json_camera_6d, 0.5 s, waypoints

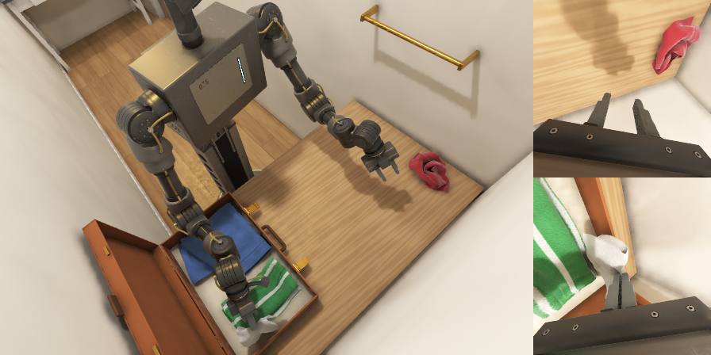R -43 459 893, 30 90 31, 39 18 -90, 2. L 449 -13 1050, 59 61 52, 80 -51 -31, 40. Base. Camera 1927, -14 -48 -87
{"right": {"position": [-0.043, 0.459, 0.893], "rotation": [0.870, -0.395, 0.296, 0.391, 0.184, -0.902], "gripper": 0.002}, "left": {"position": [0.449, -0.013, 1.050], "rotation": [-0.079, -0.599, 0.797, 0.801, -0.514, -0.307], "gripper": 0.040}, "base": [0.000, 0.000, 0.000]}

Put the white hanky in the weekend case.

{"right": {"position": [-0.090, 0.435, 0.999], "rotation": [0.866, -0.397, 0.303, 0.407, 0.208, -0.890], "gripper": 0.002}, "left": {"position": [0.449, -0.013, 1.050], "rotation": [-0.079, -0.599, 0.797, 0.801, -0.514, -0.307], "gripper": 0.040}, "base": [0.000, 0.000, 0.000]}
